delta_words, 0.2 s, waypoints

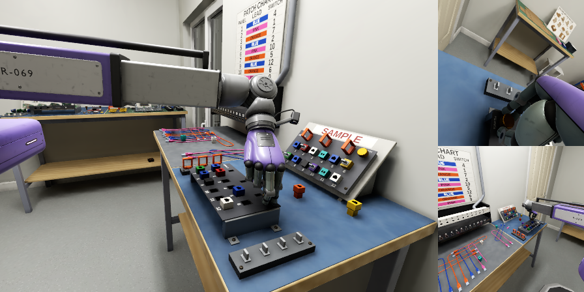R 107 223 384, 0 100 1, 0 1 -100, 18, tips 16 30 122, 24 63 123, 6 63 123, -8 28 65, -17 31 56. Base. Camera 285, 0 29 96, 100 -2 0

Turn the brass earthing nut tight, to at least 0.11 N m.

R up 1 ccw 29 open 4t500497499i500503500m500503499r500500499l501500500 B500501500
